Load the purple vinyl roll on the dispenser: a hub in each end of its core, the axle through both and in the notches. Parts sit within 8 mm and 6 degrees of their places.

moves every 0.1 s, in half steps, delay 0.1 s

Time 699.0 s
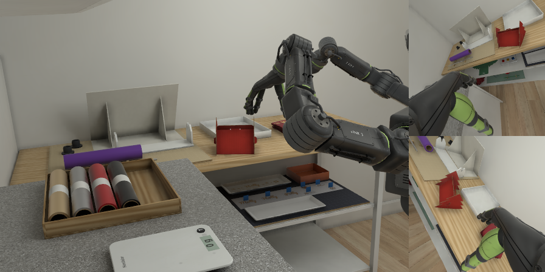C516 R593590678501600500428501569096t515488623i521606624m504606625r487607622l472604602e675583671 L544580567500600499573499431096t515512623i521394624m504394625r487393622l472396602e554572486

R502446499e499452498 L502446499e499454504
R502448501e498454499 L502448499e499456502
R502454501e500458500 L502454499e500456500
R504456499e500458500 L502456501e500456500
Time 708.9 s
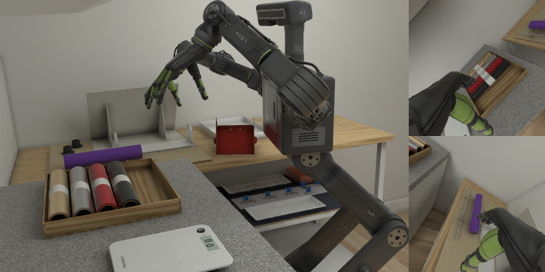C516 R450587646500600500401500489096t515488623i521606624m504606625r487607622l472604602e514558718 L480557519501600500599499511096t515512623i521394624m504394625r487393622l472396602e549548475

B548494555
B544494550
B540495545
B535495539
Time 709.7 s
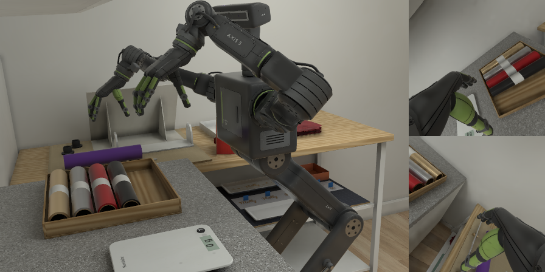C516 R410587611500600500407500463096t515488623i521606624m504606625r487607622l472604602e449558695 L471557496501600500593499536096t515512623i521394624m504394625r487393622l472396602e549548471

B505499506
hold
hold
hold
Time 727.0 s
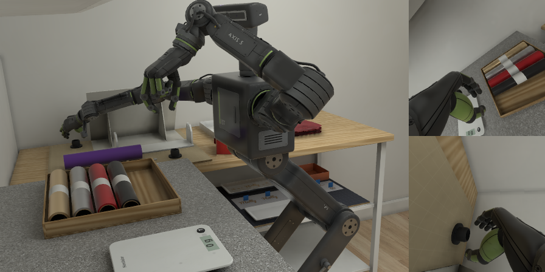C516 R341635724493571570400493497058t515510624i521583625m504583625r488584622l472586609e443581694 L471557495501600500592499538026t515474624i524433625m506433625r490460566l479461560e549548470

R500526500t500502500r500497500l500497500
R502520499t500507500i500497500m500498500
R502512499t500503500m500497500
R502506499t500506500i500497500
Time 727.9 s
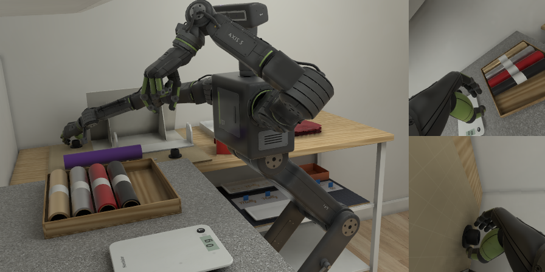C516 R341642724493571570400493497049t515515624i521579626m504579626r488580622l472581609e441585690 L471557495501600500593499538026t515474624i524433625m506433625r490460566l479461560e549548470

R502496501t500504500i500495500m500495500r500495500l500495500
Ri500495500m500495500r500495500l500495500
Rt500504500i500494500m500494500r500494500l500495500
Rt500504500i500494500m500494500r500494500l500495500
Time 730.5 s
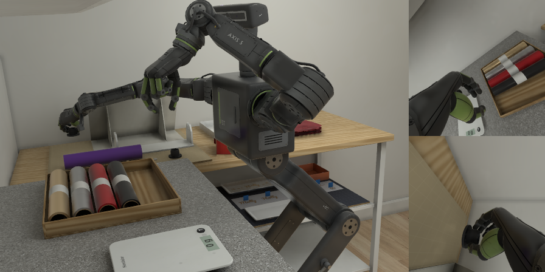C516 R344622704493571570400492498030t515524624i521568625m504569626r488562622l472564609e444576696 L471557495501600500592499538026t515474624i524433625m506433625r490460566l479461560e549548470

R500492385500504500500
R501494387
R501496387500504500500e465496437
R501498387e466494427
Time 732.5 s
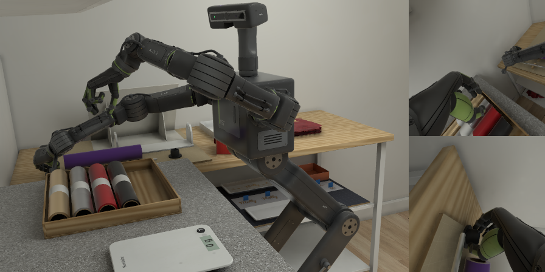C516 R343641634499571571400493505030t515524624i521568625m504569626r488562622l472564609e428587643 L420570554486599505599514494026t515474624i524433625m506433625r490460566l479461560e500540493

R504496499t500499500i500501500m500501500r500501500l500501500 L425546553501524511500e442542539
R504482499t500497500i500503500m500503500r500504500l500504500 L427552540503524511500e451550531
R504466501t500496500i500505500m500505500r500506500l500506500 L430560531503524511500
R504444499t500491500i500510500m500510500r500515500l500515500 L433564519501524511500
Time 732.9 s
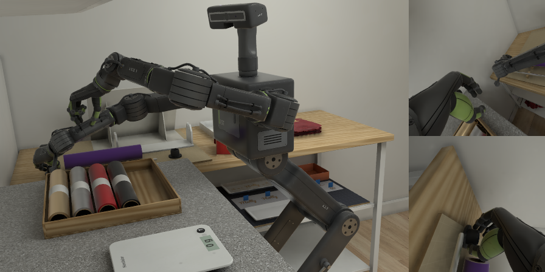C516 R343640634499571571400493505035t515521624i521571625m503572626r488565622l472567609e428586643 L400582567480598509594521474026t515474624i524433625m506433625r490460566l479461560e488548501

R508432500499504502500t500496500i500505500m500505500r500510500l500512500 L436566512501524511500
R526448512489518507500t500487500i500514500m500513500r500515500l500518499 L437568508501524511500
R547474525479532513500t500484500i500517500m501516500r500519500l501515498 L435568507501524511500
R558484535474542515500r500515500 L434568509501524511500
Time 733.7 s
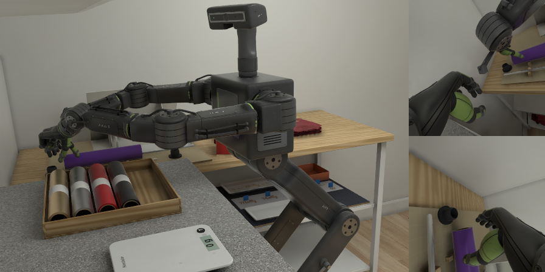C516 R361627642510588547414484548080t515499624i521594626m504594626r488594621l473595607e429579663 L372611574473594519576533444026t515474624i524433625m506433625r490460566l479461560e473577520

R567486533472546517500 Le495508517
R569488536472546517500
R569488536472546517500e524502559
R567488535472546517500e528484561
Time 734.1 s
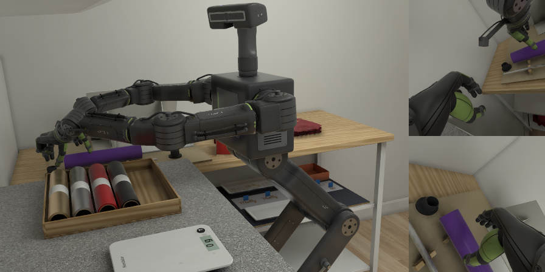C516 R375625649509597524438487577080t515499624i521594626m504594626r488595621l473595607e433579677 L371613574472594520574534442026t515474624i524433625m506433625r490460566l479461560e472580524

R565488534472546517500e531474562
R558490530475538513500e530476553
R545492522481530509500e526482539 Le498500506
R526496510491518503500
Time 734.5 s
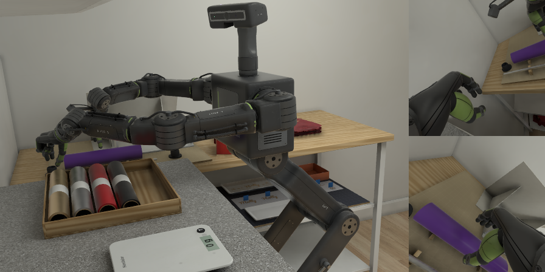C516 R387622656501600502465498594080t515499624i521594626m504594626r488595621l473595607e441575690 L371613574472594520574534442026t515474624i524433625m506433625r490460566l479461560e472579524

R510498501498506501500
hold
hold
hold
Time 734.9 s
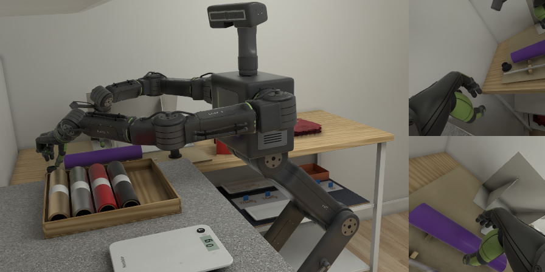C516 R389622656500600500470500595080t515499624i521594626m504594626r488595621l473595607e442574693 L371613574472594520574534443026t515474624i524433625m506433625r490460566l479461560e472579524

hold
L504496499
L504494499
hold
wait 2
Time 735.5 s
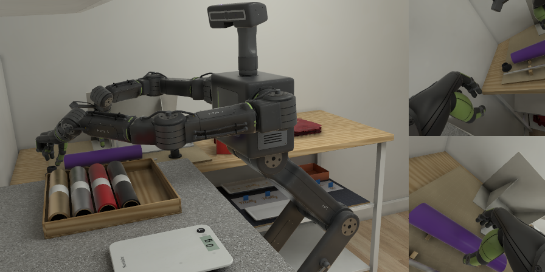C516 R389622656500600500470500595080t515499624i521594626m504594626r488595621l473595607e442574693 L371613574472594520574534443026t515474624i524433625m506433625r490460566l479461560e472579524

R502522501
R502548501
R504560501 L504498499
R504560501
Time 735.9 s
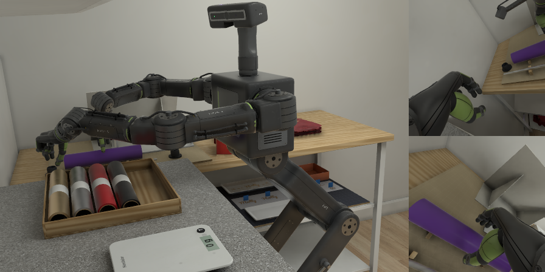C516 R389630656500600500470500595080t515499624i521594626m504594626r488595621l473595607e442576693 L371613574472594520574534443026t515474624i524433625m506433625r490460566l479461560e472579524

R504554499
R502544499t500505500i500495500m500496500r500495500l500496502
R502532499i500491500
R502522499t500505500i500496500m500496500r500495500l500496501e495502494
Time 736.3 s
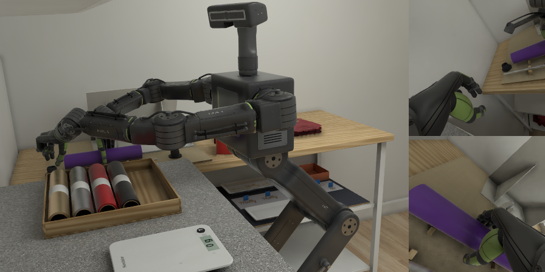C516 R389641657500600500470500595075t515502624i521591626m504592626r488592621l473593608e442581693 L371613574472594520574534443026t515474624i524433625m506433625r490460566l479461560e472579524

R502510499t500505500i500496500m500495500r500495500l500496501
hold
Rt500503500i500499500m500500499
Rt500510500i500495500m500498499r500495500l500495500
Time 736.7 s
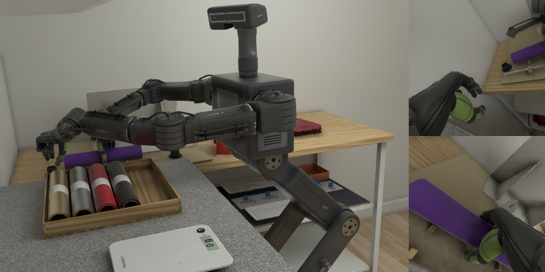C516 R389644656500600500469500595064t515507624i521586626m504587626r488586621l473588609e442581692 L371612574472594520574534443026t515474624i524433625m506433625r490460566l479461560e472580524

Rt500504500i500496500m500495500r500495500l500495500
Rt500504500i500496500r500495500l500496500
Rt500503500i500496500m500495500r500495500l500495500
Ri500495500m500495500r500495500l500495500
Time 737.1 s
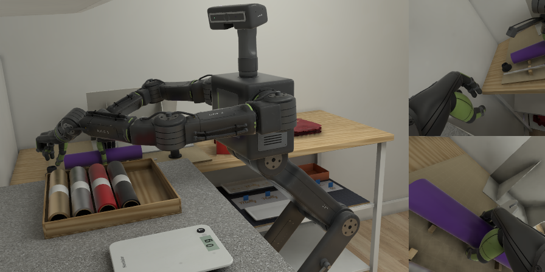C516 R389644657500600500469500595054t515513624i521582626m504583625r488581621l473583609e442581692 L371613574472594520574534443026t515474624i524433625m506433625r490460566l479461560e472580524

R502498499t500504500i500495500m499495500r500495500l500501500
Rt500499500i500494500m499495500r500495500
Ri500494500m500495500r500495500
Ri500497500m500495500r500501500
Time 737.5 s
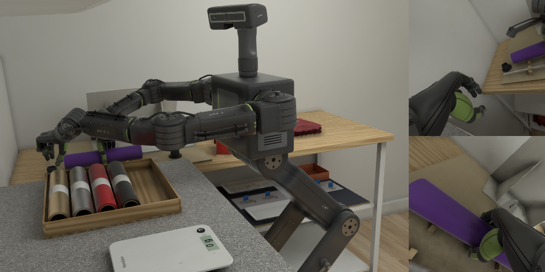C516 R389644657500600500469500595045t515515625i521574626m504576625r488575622l473583609e442581692 L371613574472594520574534442026t515474624i524433625m506433625r490460566l479461560e472580524

Ri500500499m500495500r500502500
Rm500495500
Rm500495500
Rt500507499i500498500m500499499r500499500
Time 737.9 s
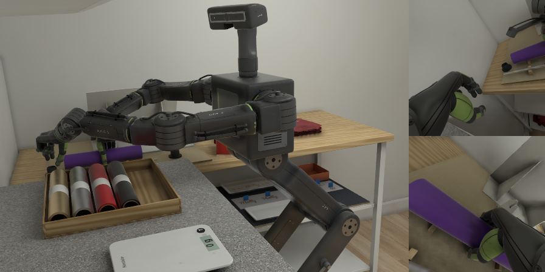C516 R389644657500600500469500595043t515514624i521573625m504571626r488576622l473583609e442581692 L371613574472594520574534443026t515474624i524433625m506433625r490460566l479461560e472580524

Rt501519497i500491499m500496498r500498500l500499500
Rt502529493i500486497m500493497r500496499
Rt502529493i499484496m501490497r500496499l500498500
Ri499482496m501488497r500496499
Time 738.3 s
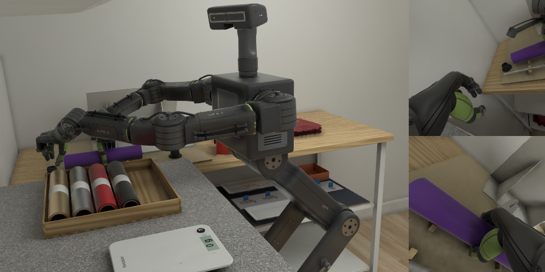C516 R389644656500600500469500595036t515520623i521572625m504570625r488574621l473582609e442581692 L371613574472594520574534443026t515474624i524433625m506433625r490460566l479461560e472580524

Rt502527493l500498500
Rr500496500
Rm500490496l500498500
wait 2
Rr500496499l500498500
R502492499
R502490499
hold
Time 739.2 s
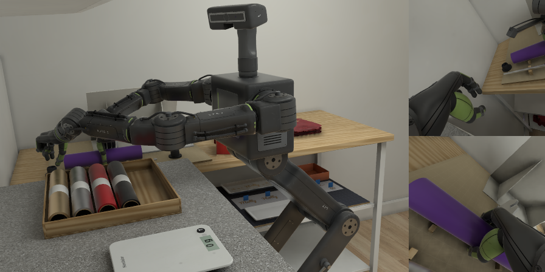C516 R389644656500600500469500595035t516520624i521571625m504569625r487573621l472579609e442581692 L371613574472594520574534443026t515474624i524433625m506433625r490460566l479461560e472580524

hold
hold
R503468497
R502440494503500497500
R488416490514492488500
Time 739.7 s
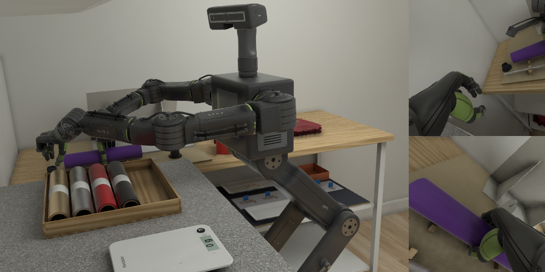C516 R389642656500600500469500595035t516520624i521571625m504569625r487572621l473579609e442580692 L371613574472594520574534442026t515474624i524433625m506433625r490460566l479461560e472580524

R472400483527478479500t500528493l500498500e466448446 Le498502508
R461410476535470475500e460428425
R453428475539466476500e465426416
R453442477541464477500e474434415
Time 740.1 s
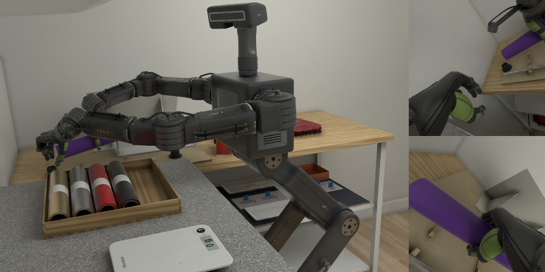C516 R384624654513598518456489589035t516520624i521571625m504569625r487572621l472579609e436570682 L371613574472594520574534443026t515474624i524433625m506433625r490460566l479461560e472580524

R452444479541462481500e480452421
R454448480541460483500e486470431
R455454478539460483500e491482441
R455456476538458484500
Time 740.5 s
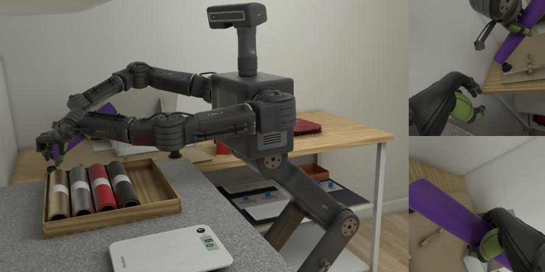C516 R373612651518584551430474567035t516520624i521571625m504568625r487572621l473579609e431559665 L371613574472594520574534442026t515474624i524433625m506433625r490460566l479461560e472580524

R455460476538456486500t499528493r501497500
R456466478537456488500
R458470479536456490500
R460472480536454490500r500496499l501498500
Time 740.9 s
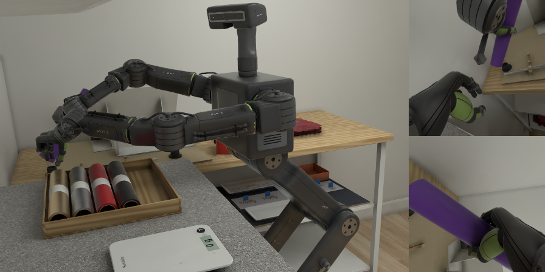C516 R361604647506563577410469532035t516520624i521571625m504568625r488572622l473579609e430556656 L371613574472594520574534442026t515474624i524433625m506433625r490460566l479461560e472580524

R462476480535454490500e500506508
R462480480535454490500e497526524
R463486483535454490500e498530533
R467490484534454492500e502522536
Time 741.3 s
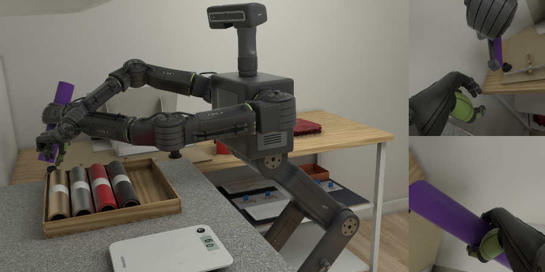C516 R351598643480540590404474491035t516520624i521571625m504568625r488571621l473578609e430557658 L371613574472594520574534442026t515474624i524433625m506433625r490460566l479461560e472580524

R471492485534452492500e504518541
R475496486534452492500t498528493l499498500e507514544
R482500490532454491500e510518549
R491504495525462493500e511520547 Le498494506
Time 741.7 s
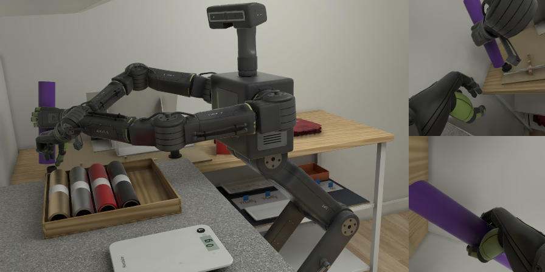C516 R343597640455521587411486457035t516520624i521571625m504568625r488571621l473578609e431561666 L371613574472594520574534443026t515474624i524433625m506433625r490460566l479461560e472580524

R501506498516474495500
R502502499507486498500
hold
hold
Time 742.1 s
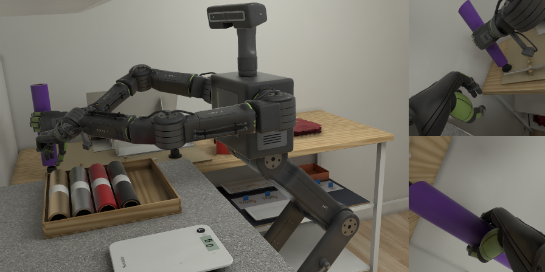C516 R340598638435509575424500435034t516520624i521571625m504568625r488571621l473578609e433563674 L371613575472594520574534442026t515474624i524433625m506433625r490460566l479461560e472579524

R504494499
hold
R504498501501500498500
R501502502503500497500
R501506502
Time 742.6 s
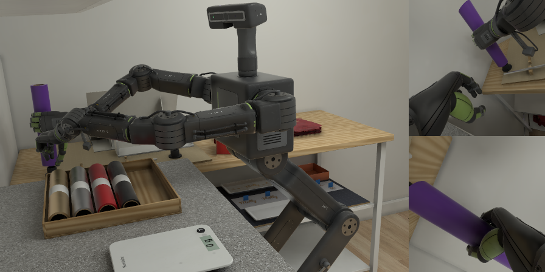C516 R340599638434509575425500434034t516520624i521571625m504568625r488571621l473578609e433563674 L371613574472594520574534443026t515474624i524433625m506433625r490460566l479461560e472579524

R504508499
R505510497
R503512497
R502514499t497528493m500492498
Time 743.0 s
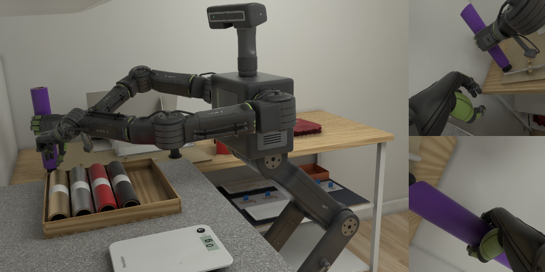C516 R340602639434509575425502434034t516520624i521571625m504568625r488571621l473578609e433565674 L371613574472594520574534443026t515474624i524433625m506433625r490460566l479461560e472579524

R504518499
R504516499
R504512499
R502506499
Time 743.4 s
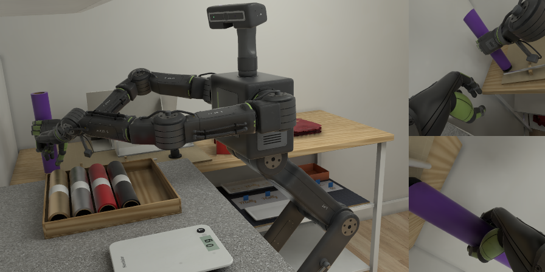C516 R340607639434509575425502434034t515520624i521571625m503568625r488571621l473578609e432567673 L371613574472594520574534442026t515474624i524433625m506433625r490460566l479461560e472579524

R502500499
hold
R504496499
hold
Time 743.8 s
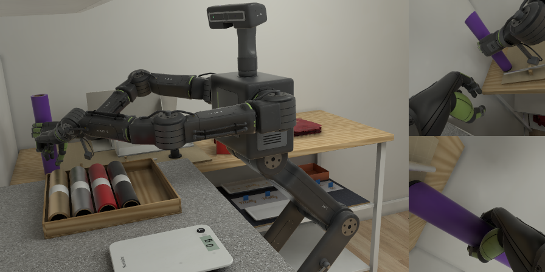C516 R340608639434509575425502434034t514520624i521571625m503568625r488571621l473579609e432568673 L371613574472594520574534442026t515474624i524433625m506433625r490460566l479461560e472579524

hold
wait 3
R504496499
hold
hold
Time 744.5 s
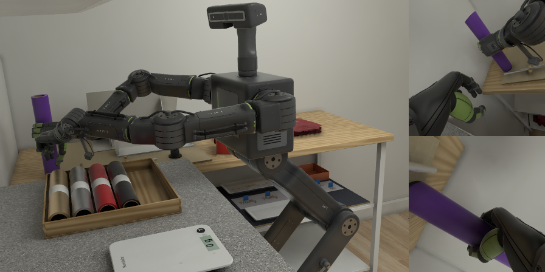C516 R340609639434509575425502434034t514520624i521571625m503567625r488571621l473578609e432568673 L371613574472594520574534443026t515474624i524433625m506433625r490460566l479461560e472579524

Rt500527493i500483496
hold
Rt499514497i500491498m501496498r500498500l500499500
Rt499500500i499500500m500501500r500500501l499500500
R501496502502500501500t500498500i499502500m500502500r500502500l500502500
R498496508503500503500t499497500i499504500m499504500r500505500l500503500
R495500511503500503500t500495500i500505500m500510500r500507500l500505500
